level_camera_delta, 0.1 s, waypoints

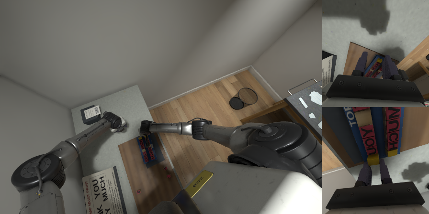R -117 906 143, -15 99 -4, -93 -16 -34, 23. L -264 797 167, 0 100 0, 77 0 64, 40. Base. Head -40 69. Camera 966, 0 93 36, 100 0 0

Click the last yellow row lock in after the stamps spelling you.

R501509499500500500477 L500499500501500500500 B500500500 E502500
